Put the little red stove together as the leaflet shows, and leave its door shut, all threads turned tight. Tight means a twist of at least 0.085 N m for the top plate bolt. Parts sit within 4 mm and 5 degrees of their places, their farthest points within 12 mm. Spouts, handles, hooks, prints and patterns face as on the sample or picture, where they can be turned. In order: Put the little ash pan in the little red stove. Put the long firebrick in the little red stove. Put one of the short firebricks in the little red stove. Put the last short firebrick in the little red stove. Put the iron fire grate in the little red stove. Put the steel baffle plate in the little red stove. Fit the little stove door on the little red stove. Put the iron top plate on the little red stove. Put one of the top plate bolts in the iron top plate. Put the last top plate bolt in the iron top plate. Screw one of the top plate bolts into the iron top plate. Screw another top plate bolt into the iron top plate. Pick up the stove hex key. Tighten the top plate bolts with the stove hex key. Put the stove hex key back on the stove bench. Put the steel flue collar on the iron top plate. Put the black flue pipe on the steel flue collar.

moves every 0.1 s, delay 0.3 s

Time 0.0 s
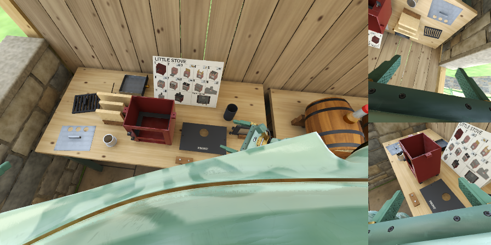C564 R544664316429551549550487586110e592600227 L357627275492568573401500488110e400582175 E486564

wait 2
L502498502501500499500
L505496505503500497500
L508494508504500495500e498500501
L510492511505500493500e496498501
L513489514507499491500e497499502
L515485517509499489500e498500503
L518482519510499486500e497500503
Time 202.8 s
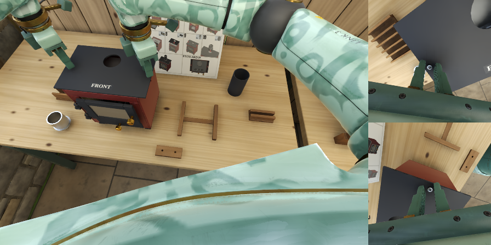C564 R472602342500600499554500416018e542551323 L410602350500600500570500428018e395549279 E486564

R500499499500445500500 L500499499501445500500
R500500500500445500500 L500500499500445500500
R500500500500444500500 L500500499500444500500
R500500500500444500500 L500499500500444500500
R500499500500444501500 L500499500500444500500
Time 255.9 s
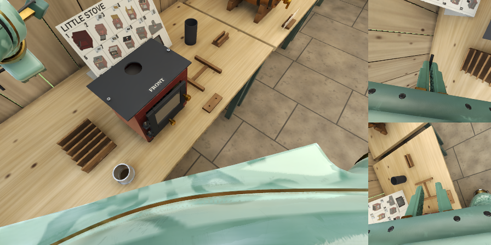C564 R568561374505591542563530429024e614538303 L409571324447571547552571453004e376529261 E486564

R499499499
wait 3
R500501499 L500501500
R500507500e501507500 L500507500e500501502
R500515500e501514501 L500515500499500500500e500506503
R500522501e502520501 L500521500e499513504
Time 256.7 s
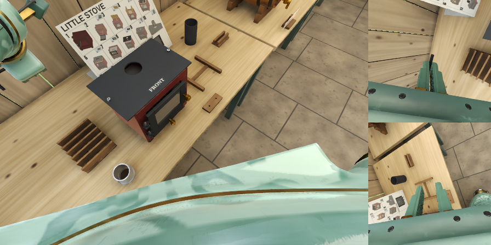C564 R568561374505591542564530429024e613538303 L409571324447571547552571453004e376529261 E486564

R500525501e502522501 L500525500e499517504
R500525500e502522501 L500525500e499518504
R500519499e502518501 L500520500e499515504
R500516499e502517502 L500516499e499514504
R500519500e502520503 L500519499e498516504
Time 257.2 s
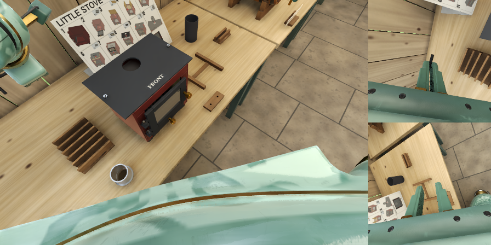C564 R568563372505591542564529429024e615539302 L409573322447571546552570452004e376527260 E486564

R500523500e502522503 L499522500e498518505
R500523500e502522503 L500522500e498518505
R500521499e502522503 L500522499e499517506
R500521498e502522502 L500522499e499516506
R500520499e502521502 L500519499e499514505
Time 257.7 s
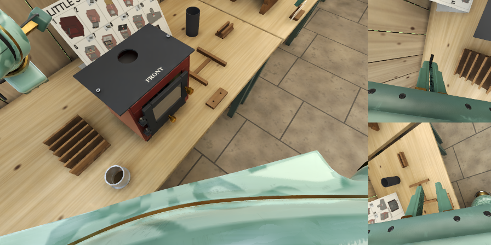C564 R569563368505591542564530429024e617539299 L410574318447571546552570452004e376524259 E486564

R500515499e502518503 L500515499e499510505
R501509499e501515503 L500510499e500505504
R501503499 L500503499e501500502
R500499499
hold
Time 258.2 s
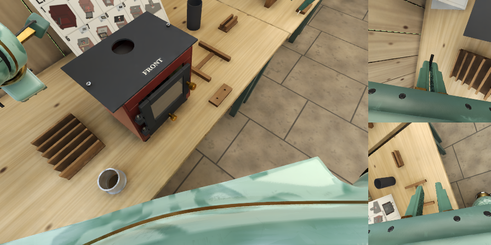C564 R570562363505591542564530429024e619538295 L411573313447571547552570452004e376520257 E486564

hold
R500501500
L498502499500498500500
L488509497498491497500
L477518496496483494500
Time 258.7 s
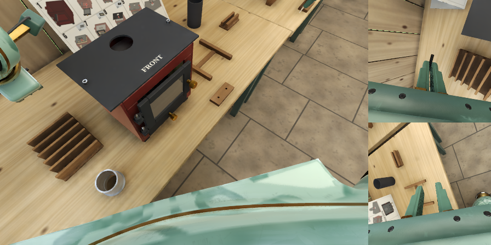C564 R571560362505591542564530429024e620537295 L412571312447571546552570452004e376518256 E486564

L469525496495477491500
L466529495494474489500
L465530495495473488500
L466530495497473488500
L466529495498473488500
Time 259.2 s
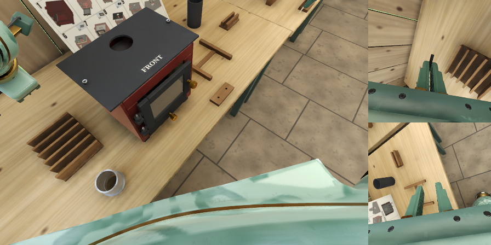C564 R571560362505591542564530429024e620537295 L403578311444577531567563462004e375520254 E486564

L466528496499473488500
L467528497500473488500
L467529497502473488500
L468529498504473488500
L468528499505473488500
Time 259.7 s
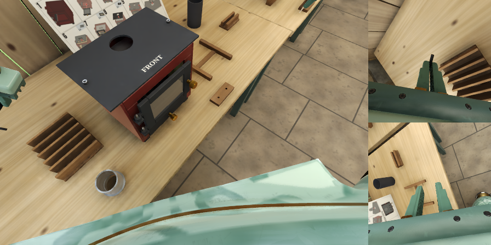C564 R571560362505591542564530429024e620537295 L385594309457590499590543499004e371528249 E486564

L467528500506473489500
L467528500507473490500
L468527501508474491500
L469526502509474491500
L472523502508477493500
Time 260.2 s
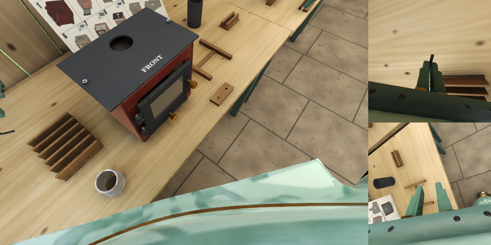C564 R571560362505591542564530429024e620537295 L367610308482598488585521548004e369536245 E486564

L477519501507482495500
L487510501505490497500
hold
hold
L501500500500500501500
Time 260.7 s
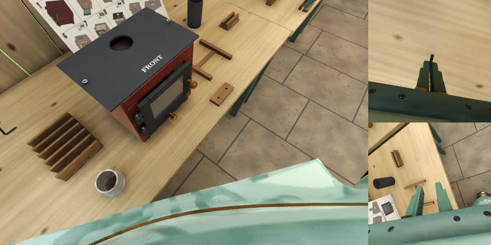C564 R571560362505591542564530429024e620537295 L351623309500600498557501582004e370543244 E486564

hold
hold
L501509500499500499500
L502518500
L501518500
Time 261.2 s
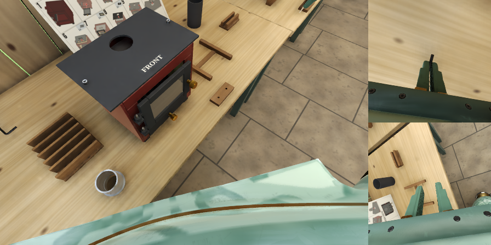C564 R571560362505591542564530429024e620537295 L350624309501600500555500583004e370544244 E486564

L500511500
hold
L501503499
hold
hold
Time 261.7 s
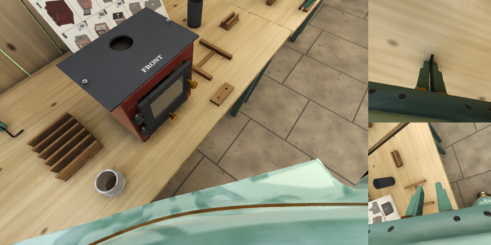C564 R571560362505591542564530429024e620537295 L350631309501600499555500584004e371547247 E486564

L501502499500500499515
hold
hold
hold
L500499499
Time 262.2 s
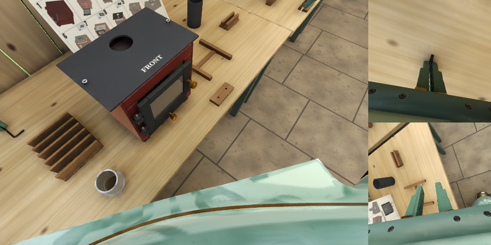C564 R571560362505591542564530429024e619537295 L350631309501600500555500584009e371547246 E486564

L500487499
L500472500
L500465500
L500467500e496482495
L500479499
